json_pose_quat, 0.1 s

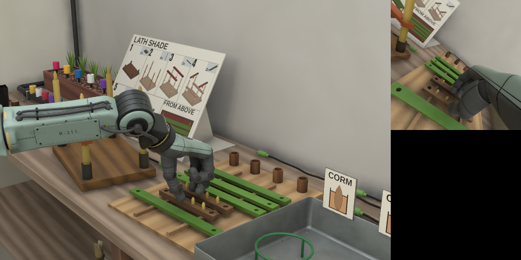R 760 -193 58, 12 1 -99, 99 10 12, 25, tips 19 34 149, 31 78 150, 8 78 149, -13 48 79. Base. Camera 109 -1100 585, 56 76 -33, 80 -60 -1
{"arm": {"position": [0.760, -0.193, 0.058], "rotation": [0.040, 0.670, 0.740, 0.044], "gripper": 0.025, "thumb": [0.019, 0.034, 0.149], "index": [0.031, 0.078, 0.150], "middle": [0.008, 0.078, 0.149], "ring": [-0.013, 0.048, 0.079]}, "base": [0.000, 0.000, 0.000]}

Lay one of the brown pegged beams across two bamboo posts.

{"arm": {"position": [0.760, -0.193, 0.046], "rotation": [0.041, 0.671, 0.739, 0.044], "thumb": [0.019, 0.034, 0.148], "middle": [0.008, 0.078, 0.150], "ring": [-0.013, 0.048, 0.080]}}
